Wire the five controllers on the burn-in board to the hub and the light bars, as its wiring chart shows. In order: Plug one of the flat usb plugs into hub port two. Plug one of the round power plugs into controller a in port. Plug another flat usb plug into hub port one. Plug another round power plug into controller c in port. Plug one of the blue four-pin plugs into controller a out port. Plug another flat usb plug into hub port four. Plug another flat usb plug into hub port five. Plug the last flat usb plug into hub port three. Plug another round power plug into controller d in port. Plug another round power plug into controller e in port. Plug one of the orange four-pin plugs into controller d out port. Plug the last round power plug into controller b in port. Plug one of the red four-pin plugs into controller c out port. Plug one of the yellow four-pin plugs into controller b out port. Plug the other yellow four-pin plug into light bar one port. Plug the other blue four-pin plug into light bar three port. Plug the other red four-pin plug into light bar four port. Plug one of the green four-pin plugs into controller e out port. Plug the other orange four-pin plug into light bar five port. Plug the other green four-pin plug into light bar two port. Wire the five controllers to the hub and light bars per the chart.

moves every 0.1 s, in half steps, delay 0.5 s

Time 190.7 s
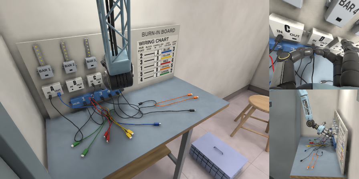C530 R468584424474546585582464545003t500484658i530595677m500511661r470595677e499444327

R490500518504504500500
R492500514504506498500e488514486
R494498514504506498500e486516484
R494500514504506500500
R496500514
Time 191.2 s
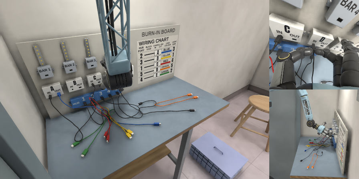C530 R467585424474546585582464545003t500485658i530595677m500511661r470595677e499444328

hold
hold
R498500506
R500500500t500517489m500473480
R500500500t500506497m500490495
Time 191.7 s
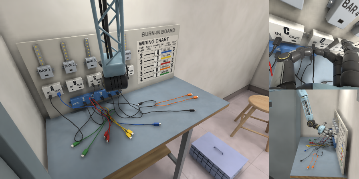C530 R467585425479544587584462540003t500485658i530595677m500511661r470595677e496447324

R500500500t500499500m500499500
Rm500501500
Rt500499500
Rt500498500m500502500
Rt500496500m500504500
Rt500494500i500510495m500508500r500510495
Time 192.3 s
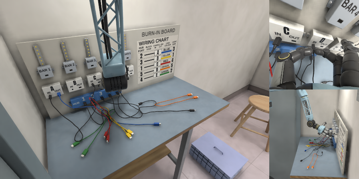C530 R467585425479544587584462540003t500484658i530595677m500511661r470595677e496447324

Rt500496500i500517491m500506499r500517491
Rt500499500i500517490r500521487
Ri500514491r500519487
Ri500509493
R500498498t500499500i500510492m500501500r500508493
R502492492i500509493m500502500r500504496
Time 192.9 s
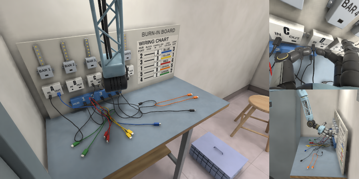C530 R467585425479544587584462539013t500480658i530600675m500516661r470599674e496447324

R504484486r500503497
R508476476500498500500t500499500i500503497r500503497
R514472472498492500500r500503497
R528482470496482500500i500502498r500503497
R544496474496472502500i500504496r500503497
